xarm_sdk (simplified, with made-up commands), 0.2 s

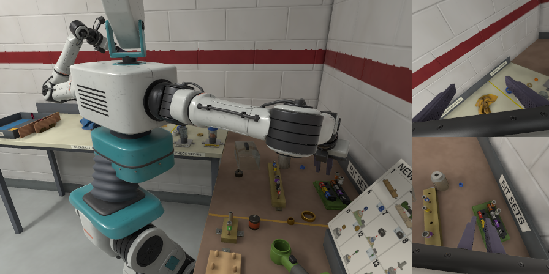R 464 -503 115, 55 8 -83, 15 -99 1, 21. L 359 482 467, 88 15 -45, 4 -97 -24, 128. Base. Camera -379 -713 564, 69 62 -38, 66 -75 -2
right.set_servo_cartesian([464.1, -502.7, 115.2, 179.5, -33.7, 8.6])
right.set_gripper_position(143)
left.set_servo_cartesian([358.6, 481.6, 467.1, -151.5, -59.2, -22.8])
left.set_gripper_position(850)
base.move(0.0, 0.0, 0.0)

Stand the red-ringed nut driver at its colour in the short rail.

right.set_servo_cartesian([422.5, -471.0, 114.3, 180.0, -33.5, 8.6])
